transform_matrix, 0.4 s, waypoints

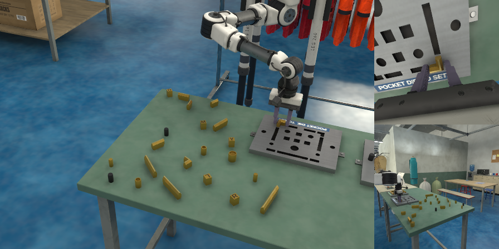R 684 95 33, 0 -1 -100, -7 -100 1, 34. Base. Camera 2035 154 927, -78 -25 -57, -31 95 1
matrix: 0.998 -0.070 -0.002 0.684 -0.070 -0.997 -0.008 0.095 -0.002 0.008 -1.000 0.033; gripper: 0.034
base: 0.000 0.000 0.000

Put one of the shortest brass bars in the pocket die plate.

matrix: 0.995 -0.101 0.000 0.678 -0.101 -0.995 0.000 0.076 0.000 0.000 -1.000 0.066; gripper: 0.031
